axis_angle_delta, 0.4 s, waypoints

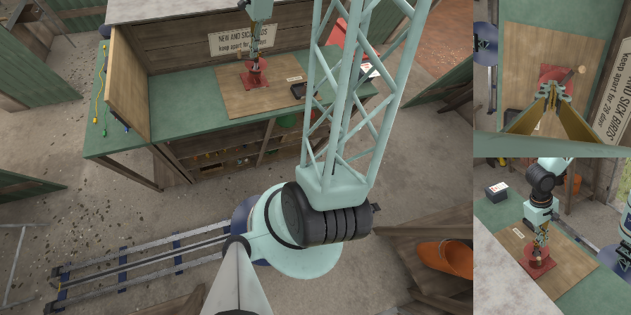R 809 -100 193, 0 -1 -100, 100 4 0, 0. Camera 37 195 703, 40 -11 -91, -26 -97 0

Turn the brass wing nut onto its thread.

position: 4.5 -3.1 -0.1; rotation: 0.02 0.02 1.00 17.0
